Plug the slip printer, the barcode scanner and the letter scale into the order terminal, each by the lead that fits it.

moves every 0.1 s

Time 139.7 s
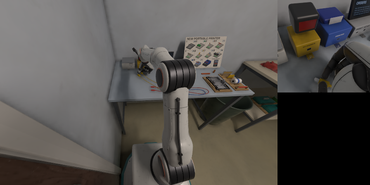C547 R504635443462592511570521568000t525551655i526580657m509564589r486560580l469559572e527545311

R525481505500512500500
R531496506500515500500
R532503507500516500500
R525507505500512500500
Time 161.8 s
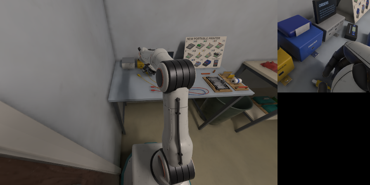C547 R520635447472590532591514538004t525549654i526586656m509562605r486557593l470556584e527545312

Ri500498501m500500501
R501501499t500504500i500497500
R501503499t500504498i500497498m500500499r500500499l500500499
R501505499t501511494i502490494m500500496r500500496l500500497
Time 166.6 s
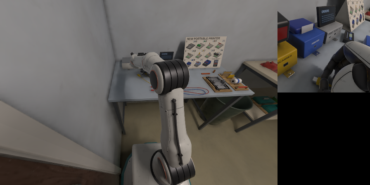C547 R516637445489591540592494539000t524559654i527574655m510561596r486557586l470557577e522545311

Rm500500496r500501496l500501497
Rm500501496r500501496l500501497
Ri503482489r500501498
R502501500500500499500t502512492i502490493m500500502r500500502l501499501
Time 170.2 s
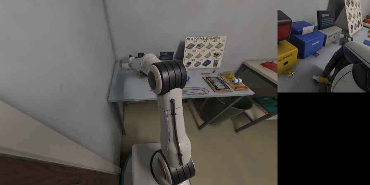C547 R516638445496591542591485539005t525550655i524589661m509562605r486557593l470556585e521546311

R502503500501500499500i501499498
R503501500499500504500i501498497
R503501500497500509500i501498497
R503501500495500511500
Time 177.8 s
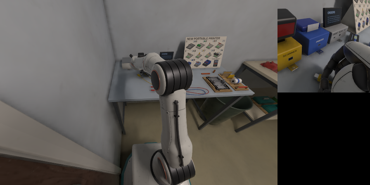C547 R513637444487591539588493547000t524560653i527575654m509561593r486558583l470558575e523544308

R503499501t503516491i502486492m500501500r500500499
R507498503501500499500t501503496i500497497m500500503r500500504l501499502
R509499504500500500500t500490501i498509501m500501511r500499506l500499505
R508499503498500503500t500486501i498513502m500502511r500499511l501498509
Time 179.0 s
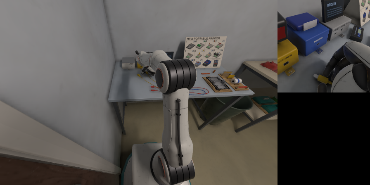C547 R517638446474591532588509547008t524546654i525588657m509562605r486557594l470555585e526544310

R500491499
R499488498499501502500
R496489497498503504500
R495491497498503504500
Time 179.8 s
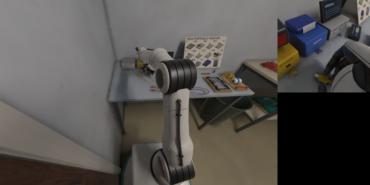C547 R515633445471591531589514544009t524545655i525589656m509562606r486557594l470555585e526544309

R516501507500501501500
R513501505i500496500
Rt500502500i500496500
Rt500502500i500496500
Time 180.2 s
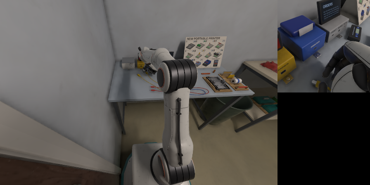C547 R519634447470590531589515543002t524550655i525585657m509562606r486557594l470555585e528545311

Rt500503500
Rt500501499i500498499m500500499
R501500499t501506497i501494497m500500496r500501497l500500497
R501501499t500500499i500499499m499500500r499500500l501500500
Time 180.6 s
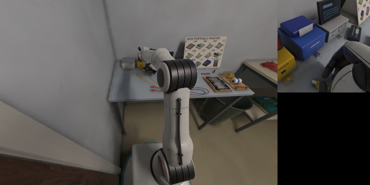C547 R519634447470590531589514543000t524553653i526581656m509562604r486557593l470556584e528545311

R501501499t501504498i501496498m500500498r500500498l500500498
Rt500497502i500503502m500500503r500500502l500500502
Rt500501500i500499500m500501500r500501500l501500500
R500499499t500504499i500496498m500500496r500501496l501501497
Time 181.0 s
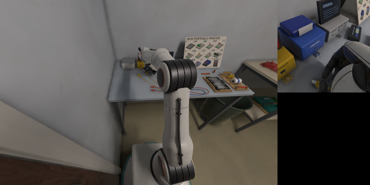C547 R519634447470590531589514543000t525554653i526580656m509562604r486557593l470555584e528545311

Rt500499501i500501501m500500501r500500501l500500501
hold
Ri499503502l500500502
R501501499
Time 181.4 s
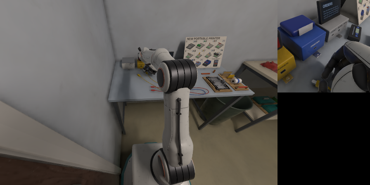C547 R519634447470590531589514543000t525553654i526581657m509561605r486557594l470556585e528545311

R501502499
hold
hold
hold
R500500499
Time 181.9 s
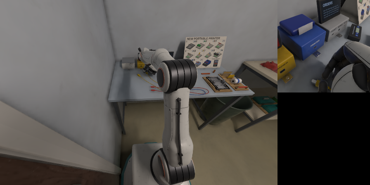C547 R519635447470590531589514543000t525553654i526581657m509561605r486557594l470556584e528545311

hold
hold
hold
R501501500
R501503500
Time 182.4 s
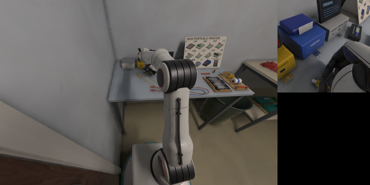C547 R519636447470590531589514543000t525553654i526581657m509561605r486557594l470556584e528545311

R500503499
R500503499
hold
R501501499
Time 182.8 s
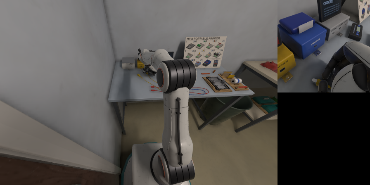C547 R519637447470590531589514543000t525553654i526581657m509561605r486557594l470556584e528545312

Rt499500501
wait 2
R499501498
R497500497t499499501
R495500496
R495501496
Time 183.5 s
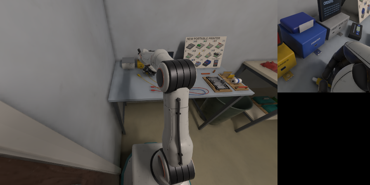C547 R518637447470590531589514543000t525554654i526581657m509561605r486557594l470556584e527545311

R496501497501500498500t499498502
R497501498501500497500
R497501497502500496500t499499501
R496501497502500495500
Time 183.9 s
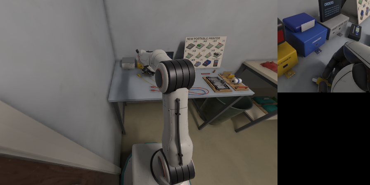C547 R517637446474591533590510543000t524552656i526581657m509561605r486557594l470556584e526545310

R494500496503500494500
R494500496504500493500t500501499
R495500496503500495500t501501499
R496501497500500499500i500499500
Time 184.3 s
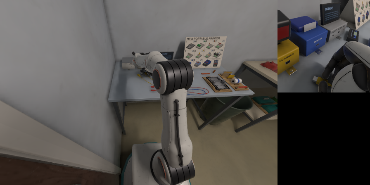C547 R515637445481591536590501544000t524552655i526581657m509561605r486557594l470556584e524544309

R499501499497500505500
R501500500495500510500
R503500501493500514500
R503499500493500515500i500501501
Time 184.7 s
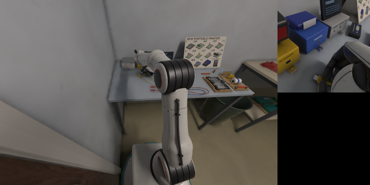C547 R514637445470590531589515543000t524553655i526579656m509561605r486557594l470556584e526545311

R502499500495500510500
hold
Ri499502502
hold
hold
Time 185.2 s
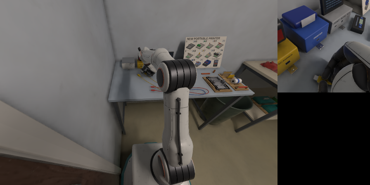C547 R514636445463589527587524542000t525553655i526580656m509561605r486557594l470556584e528545311

Rt500505500i500497501
R502500499
R502501499501500499500t500505500i501496501
R502501499503500496500t500501499i500499499
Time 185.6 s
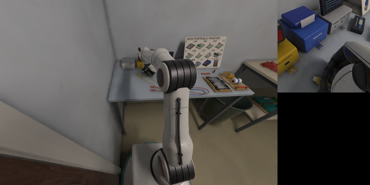C547 R514637445464589528588523542000t525557655i527576657m509561605r486557594l470556584e528545311

R501501499505500491500t501509495i501492495m500500497r500500497l501500498
R499501499506500487500t500505498i500497498m500499495r500500496l501501496
R498500498507500485500t501505498i501495499r500500496
R497501498508500485500t502513494i503488494m500500495r500500496l500500496
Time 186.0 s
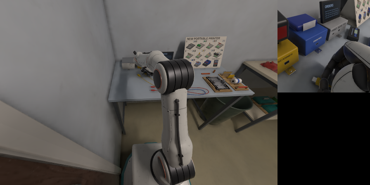C547 R515637445478591534590505544000t525559654i527575656m509561601r486557590l470557581e525544310

R497501498506500489500t503520489i504481488m500500495r500500496l500500497
R498501499503500494500t503520488i502481487m500500496r500501496l500501497
Rt503519489i501481488m500500496r500501496l501501497
Rm500500496r500501496l501501497
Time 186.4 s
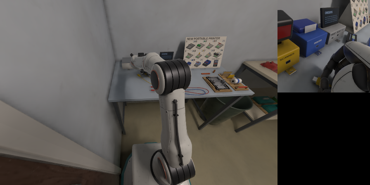C547 R515637445488591539590493544000t524560653i527574655m509561594r486558584l470558576e522545309

Rm500500496l500501498
R502500500t503515491i503485490m500500499l500500499
R503499501501500499500t501502497i501497496m500500506r500499503l501498503
R504499501500500500500t500489501i499510501m500500508r500499509l500498504
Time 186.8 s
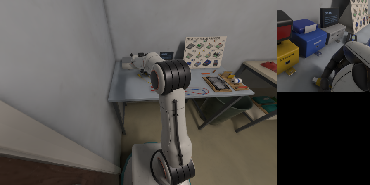C547 R515637445488591539590493544000t524560652i527575655m509561594r486558583l470557575e522545310

R505499501499500503500t500486502i499514502l500499504
R506499501497500507500t500487503m499500503r499500506l501497504
R506500502495500511500i499504501m499501506l501498504
R505500502495500510500t499495502r500500502l500500503
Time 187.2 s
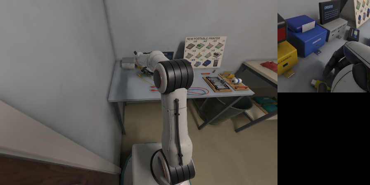C547 R517637446478591534590506543007t525546654i525588657m509561603r486557593l470554582e525545310

R503500500498500505500m500500503l500501502
R501500499t500499502m500500501l500501502
Rt500500502
hold
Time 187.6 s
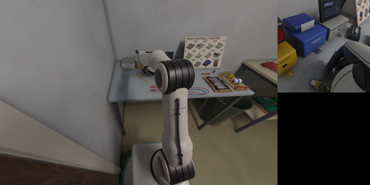C547 R517637446475591533590509543008t525546655i525588657m509561605r486557593l470555584e526545311

R501501499498500504500t500499500i500500499
R501502500495500510500t500505498i501495497m500501499r500500499l501500499
R501502500495500511500t501511495i502489494m500500496r500500496l501501496
R500500499497499507500t502518492i503483491m500500495r500500496
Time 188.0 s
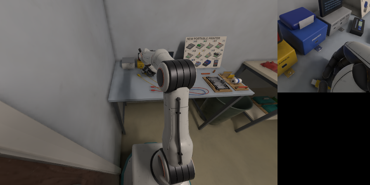C547 R516638446465589528588521542000t525551652i526582654m509562603r486557592l470556582e528546312

R499498498498499504500t501516493i502486493m500500495r500500496l501501496
Rt501509497i501493498m500500496r500500496l501501497
R500499499t500504500i500497501m500500496r500500496l500501497
Rt498490505i498510506m500500503r499501505l500499506
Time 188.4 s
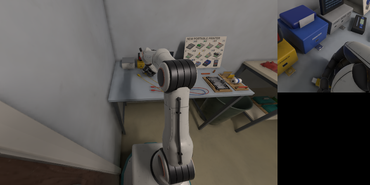C547 R516638446462589526587525543000t526559651i527576652m509562596r486557586l470557578e528546312

Rr499502506
R501499499m500500504r500501505
Rt500495502m500500503r500499502
R500500498m500500503
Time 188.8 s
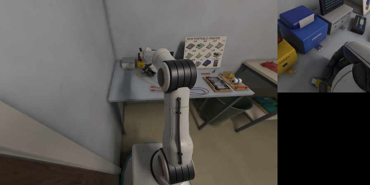C547 R516637446462589526587525543002t525550654i525585657m509561602r486557593l470556585e528546312

R498501498m500500503
Rm500501503
R499500499t499499502
hold
hold
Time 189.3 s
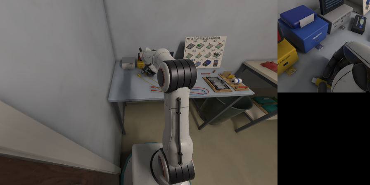C547 R515637445462589526587525543003t525550655i525585657m509562605r486557594l470556585e528545312

R500501499i500502500
Rt499500500i500501500
Rt500504498i501497498m500500497r500501498l500500498
Rt501508496i502492496m500499495r500500496l500500496
Rt501512495i502489494r500500496l501500496
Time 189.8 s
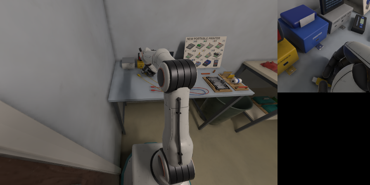C547 R515638445462589526587525543000t525554653i527582655m509562602r486557591l470556582e528545312

Ri501492496m500500495r500500496l501501496
Rt500503500i500497500m500500495r500500496l501501496
Rt499491504i498507505m500500503r500500503l500500502
Rt499491504m500502505r500501505l499500504
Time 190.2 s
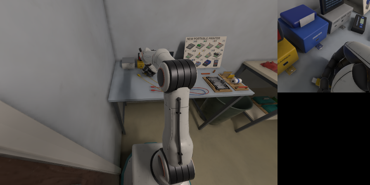C547 R515638445462589526587525543000t525558652i527578653m509561598r486557588l470557579e528545312

Rt499492503m500502505r500501505
Rt499495503i500501501m500500503r500500503l500500502
Ri500499500
R499501499t499497502m500499502l501499501
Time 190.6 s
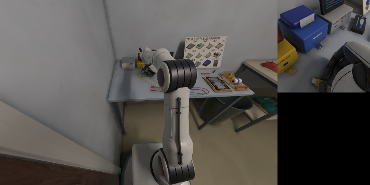C547 R515637445462589526587525543001t525551654i526584657m509562604r486557593l469556583e528545312

R498502499t499497502l501499501
R496503498l501499501
R495503497
R496504497500500499500
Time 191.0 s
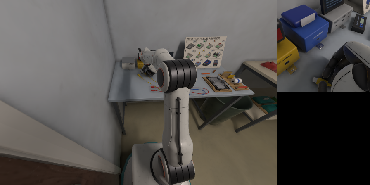C547 R514637445462589527587524543001t525550654i525584657m509562605r486557594l470555584e528545312

R497506498501500498500
R498507498503500495500t499499502
R499506498505500490500t499501501
R498500498506500487500t500503499
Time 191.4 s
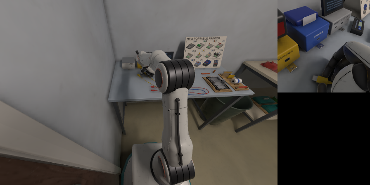C547 R514640445469590530589516543004t524547657i525584657m509562605r486557594l470555584e526545311

R498499498506500487500i500498500
R499498499505501490500t500503499
hold
R500499500501500499500t500503499i500497499
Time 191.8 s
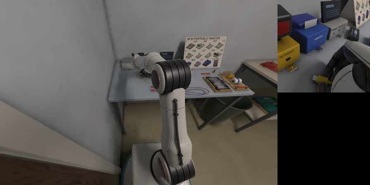C547 R514640445482592536590500543002t524549656i525584658m509562605r486557594l470555584e523545310

Rt500503498
Rt501504498i501497498
hold
Ri501496498
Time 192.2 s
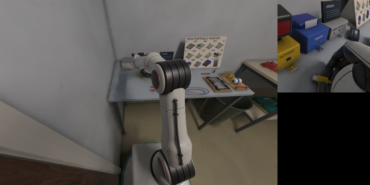C547 R514640445482591536590500544001t524550655i526584657m509562605r486557594l470555584e523545310

hold
Rt501507497i501492496m499500499r500500499l500500499
Rt502515493i503485492m500500496r500500496l500501497
R501498499t503522488i504478487m500500495l501501496
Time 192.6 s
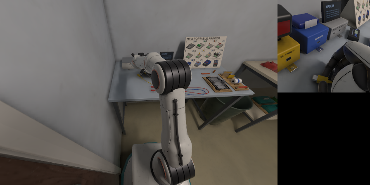C547 R514640445482591536590500544000t525552654i526583657m509562602r486557591l470556582e523545310

Rt503521489m500500495r500500496l501501496
Rm500500495r500500496l501501497
Rt502520490m500500496r500500496l501501497
Rm500500496r500501496l500501497
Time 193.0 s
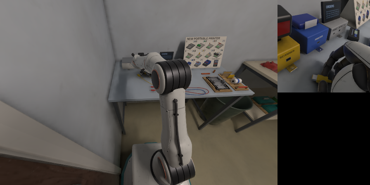C547 R514639445482591536590500544000t525552654i529583657m509562596r486557586l470557578e523545310

Rm500500496r500501496l500501497
R499493500500502500500m500500496r499501496l500501497
R497482503500505500500m500501496r499501496l500501497
R493478508501508499500
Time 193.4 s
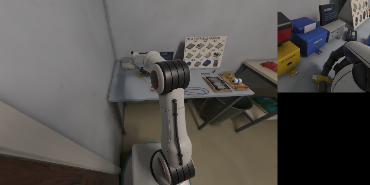C547 R513634446484591538592500539000t525552654i529583657m509563591r486558581l469559574e522545310

R490487512500512499500m500502498r500502498l500501498
R487497515500515499500
R486500515500516498500
R487501514501516498500t503520490r499502499
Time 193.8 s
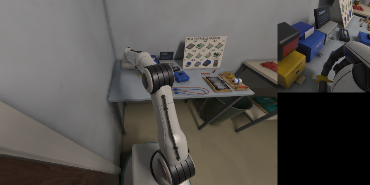C547 R508633452495592540598498518000t525552654i529583657m509564589r486560580l469560572e516554320

R488502514501514498500
R491503511501511499500
R496502505
hold
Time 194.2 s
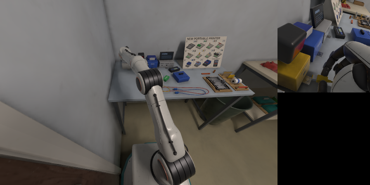C547 R505634456501591541600497505000t526552654i529583657m509564589r485561579l469560572e510565328

R502499499500500500500
hold
hold
R499500509503506499500
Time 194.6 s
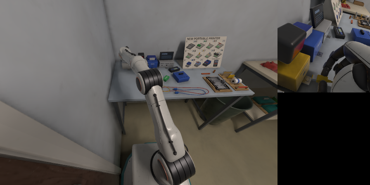C547 R505634456501591541600496504000t526552654i529583657m509564589r485561579l469560572e510565329

R498502516504510497500
R498504512503508498500
hold
hold
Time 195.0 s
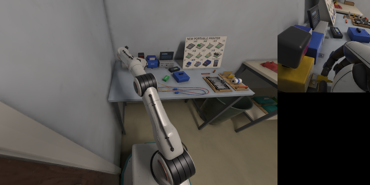C547 R505635461508590544600494495000t526552654i529583657m509564589r485561579l469560572e507576334

hold
hold
R500499500
R500499501
R500499503
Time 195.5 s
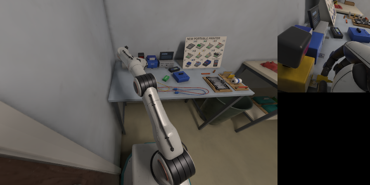C547 R504634461507590544600494495000t526552654i529583657m509564589r485561579l469560572e506576335

R501500504
R501500504
R501499504500500500500
R501499499t504520491i501478486
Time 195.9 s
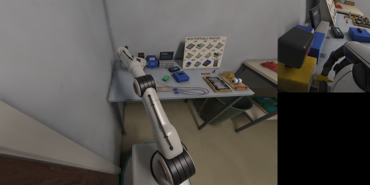C547 R504635463507590544600494495000t524553653i529583657m509564589r485561579l469560572e506579337

hold
hold
hold
hold
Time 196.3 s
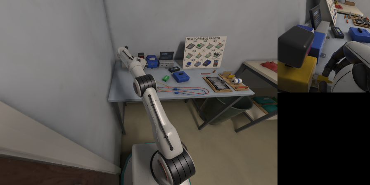C547 R504635462507590544600494495000t525552654i526583657m509564589r485561579l469560572e506578336

hold
hold
R501498498
R502498496
R502498495
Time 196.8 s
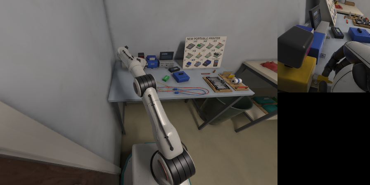C547 R505635462507590544600494495000t525552654i526583657m509564589r485561579l469560572e506577335

hold
R501499499
R501499502499500500500
R501499504
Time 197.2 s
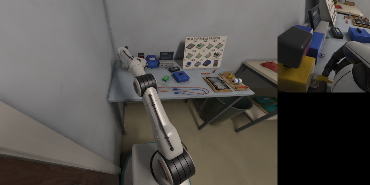C547 R505635462507590543600494495000t525552654i526583657m509564589r485561579l469560572e506577336

R501499505
R501499504
R501499502
hold
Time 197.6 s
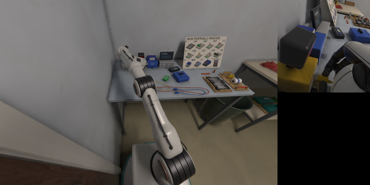C547 R505635463507590543600494495000t525552654i526583657m509564589r485561579l469560572e506581337

hold
R501498502
R502499504
R502499504
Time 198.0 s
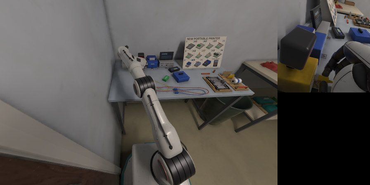C547 R505635464507590543600494495000t524552654i526583657m509564589r485561579l469560572e506582338

hold
hold
R502498501500499503500
R502498499500499506500
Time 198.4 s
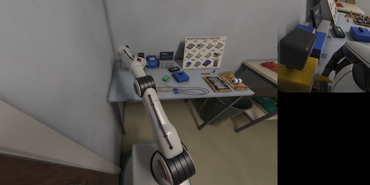C547 R505635464504590543600498495000t524552654i526583657m509564589r485561579l469560572e506581338

R502498499500500505500t503520489i504479487
R501499501
R501499502
R501498502
